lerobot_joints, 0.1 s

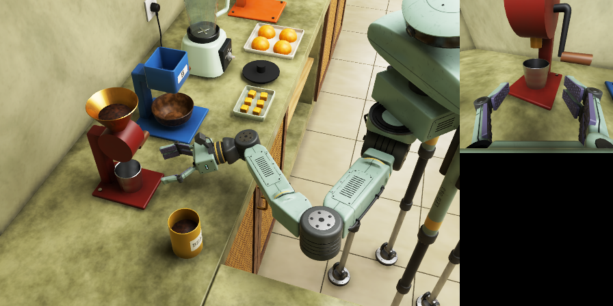R joints -33 93 96 129 -10 -75 87, 767 -277 77, 91 -34 -22, -35 -94 0, 96. Torso joints 590. Camera 984 648 1076, -29 -64 -72, -90 44 -2
{"j1.pos": -32.8, "j2.pos": 92.9, "j3.pos": 95.9, "j4.pos": 129.3, "j5.pos": -10.1, "j6.pos": -75.1, "j7.pos": 86.7, "grip.pos": 80, "t1.pos": 590.2}

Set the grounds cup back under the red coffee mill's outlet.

{"j1.pos": -33.9, "j2.pos": 93.9, "j3.pos": 94.4, "j4.pos": 132.2, "j5.pos": -11.9, "j6.pos": -77.2, "j7.pos": 86.9, "grip.pos": 80, "t1.pos": 589.9}
